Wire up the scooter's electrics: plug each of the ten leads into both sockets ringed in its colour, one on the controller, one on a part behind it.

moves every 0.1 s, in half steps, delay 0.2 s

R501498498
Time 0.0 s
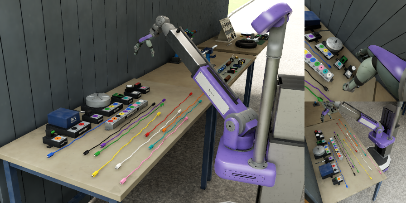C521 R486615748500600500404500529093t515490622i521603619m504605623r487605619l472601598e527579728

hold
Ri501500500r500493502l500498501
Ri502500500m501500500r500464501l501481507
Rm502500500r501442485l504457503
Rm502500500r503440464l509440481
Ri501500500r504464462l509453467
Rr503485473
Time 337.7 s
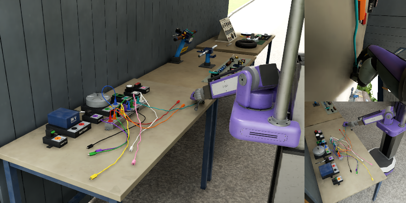C521 R581698763557559557433493574000t516535604i518561604m507532576r492529569l484530559e581656694

R500482497i500498499m500501498r500501498
R500492500m500501501l500501502
hold
Rm500501502l500500503
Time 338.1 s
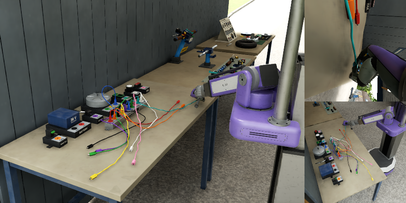C521 R581694763557559557433493574000t518535604i519561605m507532572r492528566l484530558e581652694

Ri501496498m500501502r499501500
R498494499t500507496i502493496r499501499
R498488499t500509495i502490495m500500499r500500497l501500500
R498478499m500499497r500500496l501500499
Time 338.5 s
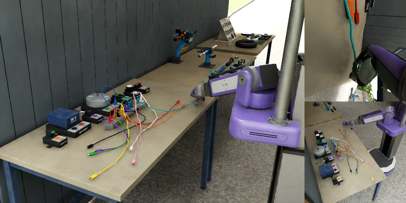C521 R581693763557559558433493574000t518535604i519561604m507533574r492529568l483531560e581652694

R493472500500500503500t500511494m500499496r500500496l501500498
R480468500498504509500t501511494
R467470500497508513500r500500497
R451472498495510519500m500500499
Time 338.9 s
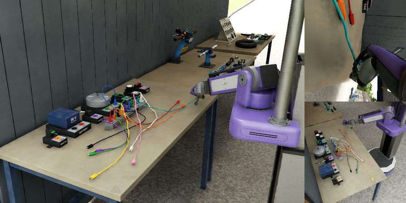C521 R579689763556560557433492574000t517535604i519560604m507532571r492529565l483531558e581649694

R438474498495512524500
R423472499491516531500
R409468501490520535500t501512492i502491495
R394464500488522541500t501514491i502489494
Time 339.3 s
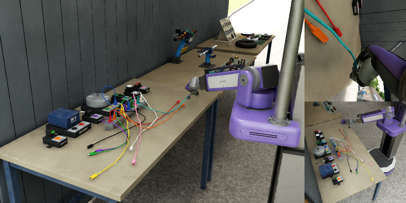C521 R568684762551570550441486579000t517535604i519560604m507532570r492529564l483531557e574642695

R390464499489522544500t501516489i502487492
R386466498487524546500t502517488i502485491
R383468498487524546500t503519486i503484490
R383470498487524546500t504521485i503482489
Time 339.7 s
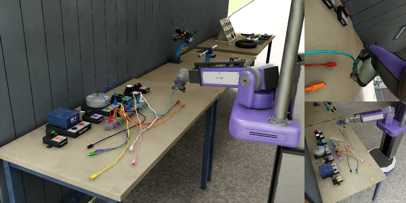C521 R546677761534587536460479589000t516536604i520559604m507532570r492529564l483530557e559633698

R386472498487524546500t504521484
R384474499489524547500i504483489
R386478498489524547500
R386480498487524546500
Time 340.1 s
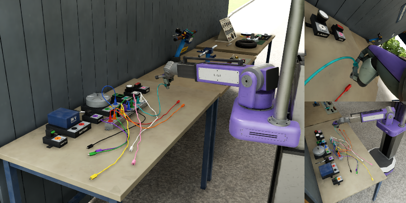C521 R520672759509597523484479596000t517536605i519559604m507532570r492529564l483530557e541625702

R384484497486524547500
R386486498487524546500
R383488498489524547500
R386490498489524547500
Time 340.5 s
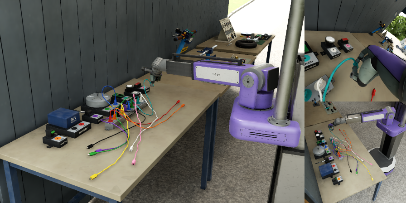C521 R495668758480597514508487599000t517536605i519559604m507532570r492529564l483530557e525621705

R394492497489522544500
R407496496489520537500
R418500498492518534500
R437512500494514528500t503521482
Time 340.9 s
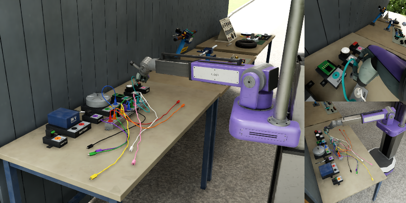C521 R470666757453588512527501596000t517536605i519559604m507532570r492529564l483530557e510621707

R453524499494510521500
R466540499496506515500t502519484i503484491l500501500
R478554499498504509500t501515487i502489494m500500499l500501499
R493558500499502504500t500511490i501493497r500499498
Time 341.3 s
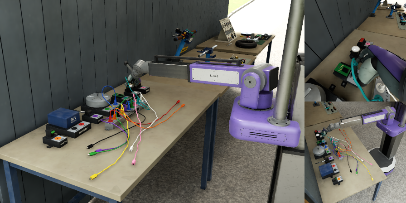C521 R457670757440579512535512593000t517536605i519559604m507532570r492529564l483531557e500625707

R500552500t500510491l501500500
R503536500r499500499
R503520500t502509494i502488493
R503508500
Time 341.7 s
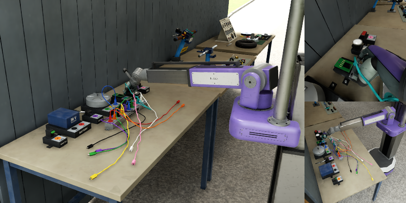C521 R454682757437577512535514593000t517537604i518561605m507532569r492528563l483531556e498636707

hold
hold
hold
hold
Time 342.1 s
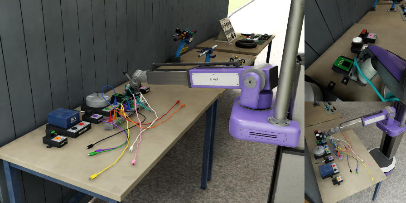C521 R455684757438577512535514593000t517535604i519559604m507532569r492529563l483531556e498638708

hold
R504496498
hold
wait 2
R500500500497500498500
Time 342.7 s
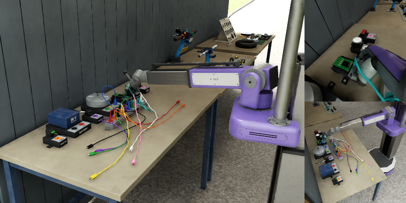C521 R455683757438577512535514593000t518535604i519559604m507532569r492529563l483531556e498638707

R500502500494500495500
R502504501492500494500
R503508500492500494500
R503510500494500495500
